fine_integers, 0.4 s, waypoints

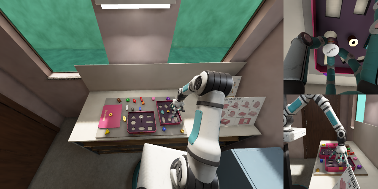R 597 -29 100, 0 1 -100, 54 84 0, 32, tips 0 -24 147, 104 -34 137, 15 19 147, -14 19 146, -105 -34 136. Base. Camera 20 202 921, 64 13 -76, 20 -98 0
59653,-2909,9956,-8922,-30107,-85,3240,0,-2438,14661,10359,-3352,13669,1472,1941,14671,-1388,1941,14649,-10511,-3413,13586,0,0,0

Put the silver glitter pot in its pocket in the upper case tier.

59634,-2936,9338,-8865,-30090,-72,1776,0,-2092,14512,10310,-3363,13681,1320,1671,14565,-1283,1750,14569,-10368,-3371,13718,-5,0,-1
